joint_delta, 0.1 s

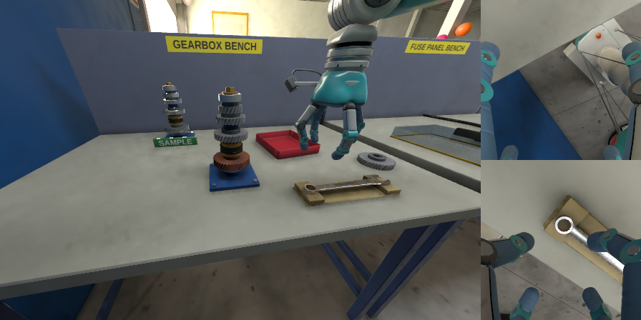R joints 76 85 -78 131 -87 76 -6, 346 -320 140, -1 0 -100, -39 -92 0, 65, tips 0 -39 123, 39 0 123, 0 39 123, -39 0 123. L joints 103 47 -63 103 -68 102 -8, 389 106 340, 0 0 -100, 0 -100 0, 126, tips 0 73 123, 73 0 123, 0 -73 123, -73 0 123. Torso joints 437. Base. Camera 159 -41 258, 79 -40 -46, -45 -89 0

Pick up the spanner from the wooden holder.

R476498499490476490270502t500500500i501500500m500501500r499500500 B500500500
